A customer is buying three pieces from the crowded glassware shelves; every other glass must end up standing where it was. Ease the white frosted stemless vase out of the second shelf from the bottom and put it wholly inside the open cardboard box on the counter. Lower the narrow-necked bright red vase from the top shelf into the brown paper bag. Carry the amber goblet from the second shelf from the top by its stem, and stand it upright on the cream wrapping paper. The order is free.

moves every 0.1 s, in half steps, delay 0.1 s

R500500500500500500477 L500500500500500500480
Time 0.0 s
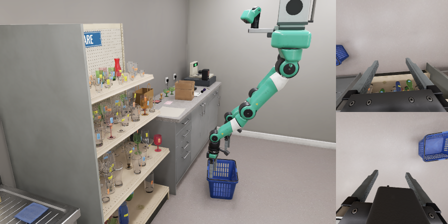C518 R600717696500600500540500592080e643613694 L561717614500600500460500408080e603613607

R502502504502500501500 L498500493499500502500
R505504510504502501500 L495500485496500502500
R513510522510504503500 L487500463490500505500
R521516534517508504500 L478498439482500509500
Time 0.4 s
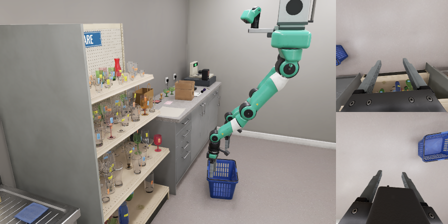C518 R600717696499600501541499591057e644613694 L560717613499600499460499408060e604613607

R531520550525510508500 L470494412474500512500
R539522562531514510500 L463490387467500517500
R546518573535516514500 L455482367462500520500
R549510578540516518500 L453476355458500522500
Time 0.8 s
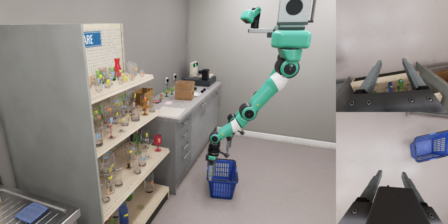C518 R605721704496599514546489588057e651618693 L556716599493599486460484410060e604613605

R547500580540516521500 L454468350455502522500
R547488577540516524500 L455462349453502521500
R547478574540516527500 L457454350453504521500
R547468571538514530500 L458448352453506521500
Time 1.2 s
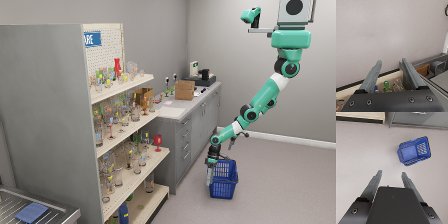C518 R613721717487593535556477580057e665624693 L549711575482591463463459417060e604614600

R545456567537514531500 L463440355453508521500
R543446563535512533500 L465436360452510519500
R543436558534510534500 L468430365452512519500
R541428553533510536500 L470426369452514517500
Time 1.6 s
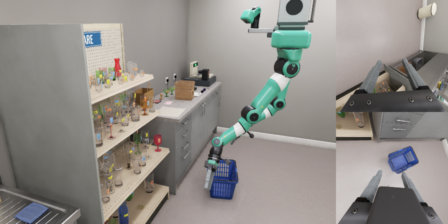C518 R620714727476581554566473570057e681627692 L543702552471577443465436431060e605614595

R541418548530508539500 L475422376451516514500
R539410544529506540500 L478420381453518512500
R538400538529504540500 L481418389453520509500
R540392534527502542500 L486420396452522507500
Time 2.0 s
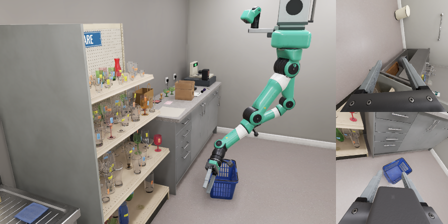C518 R626701735463565566574477564057e697627692 L538690533460558429466419453060e606614590

R539384528526500543500 L490422404453524502500
R539378522526498543500 L494428411455524501500
R537372516523498544500 L498434419457526495500
R535368509522496542500 L503442426458526491500
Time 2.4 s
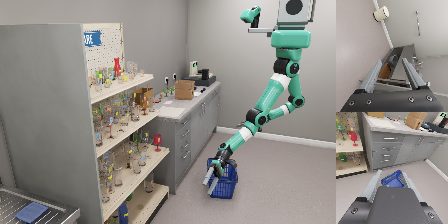C518 R632683739450545574578486561057e713623691 L537678517450539423463410479060e610615585

R530374505519494540500 L506450434459526486500
R527388502515494534500 L512460439462526480500
R521412500514494527500 L511466441466526479500
R514436499510496519500 L507468440471524475500
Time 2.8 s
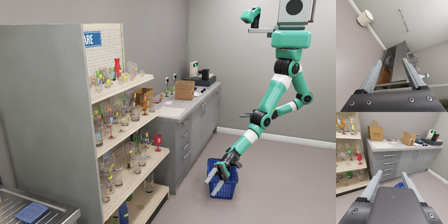C518 R637663740441527576578497562057e726617692 L538671506441526424454411505060e613616580

R508462499 L498464435478522476500
R503480500503498505500 L484454429484518476500
L474438420490516478500
L463422414494514482500
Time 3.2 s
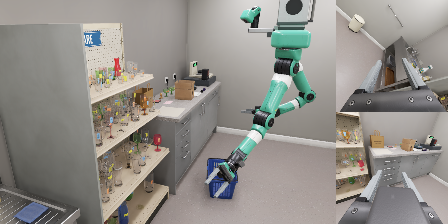C518 R639657740438521576577500564057e730615692 L537665496436526428444420521060e615615574

L457408411497516485500
L460396411497516485500
L466390413497516485500
L475384415496516483500
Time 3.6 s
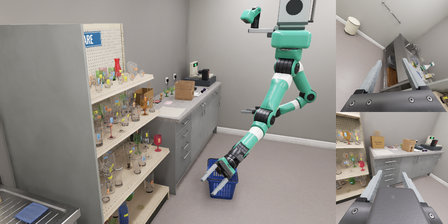C518 R639657740438521575577500564057e730614691 L531650482432530433440425528060e612608565

L485380419496516483500
L492376423493518484500
L503374429493518484500
L510370433491518482500
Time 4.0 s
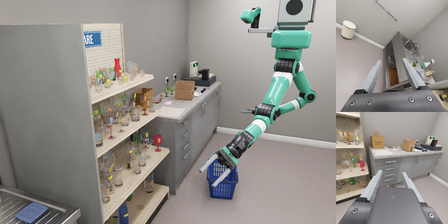C518 R639657740438521575577500564057e730614691 L528631469429535438436432535060e610599555

L521370439491518482500
L528368445491520479500
L536368452491520479500
L543368455490520478500
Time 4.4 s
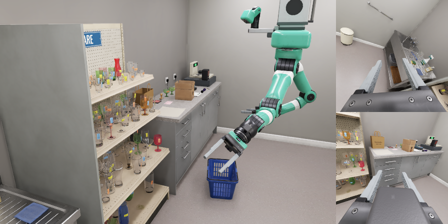C518 R639657740438521575577500564057e730614691 L531611459427539444433441545060e610588545

L551370462488518480500
L558370468487518478500
L565372476488518477500
L572374483487518476500
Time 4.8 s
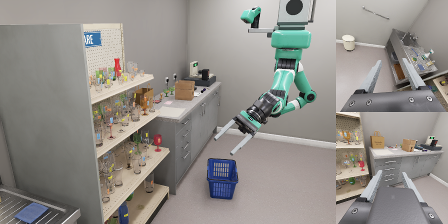C518 R639657740438521575577500564057e730614691 L539590453426545449432452555060e613576538

L577376490488518474500
L582380496488516474500
L587382503488516474500
L592386510489516472500
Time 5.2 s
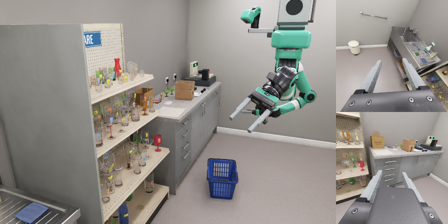C518 R639657740438521575577500564057e730614691 L552570452429551453432465565060e618564532

L595390518489516472500
L598394523491516471500
L602400529491514471500
L601404533491514471500
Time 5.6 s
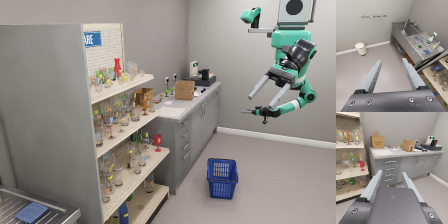C518 R639657740438521575577500564057e730614691 L567552454433559455434480572060e623552528

L594414535491512474500
L581428535494510476500
L563446530496508483500
L546462523498504487500
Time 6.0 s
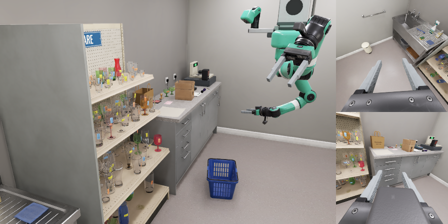C518 R639657740438521575577500564057e730614691 L581539460439566456437493577060e629541527

L528478513499502492500
L515488507
hold
hold
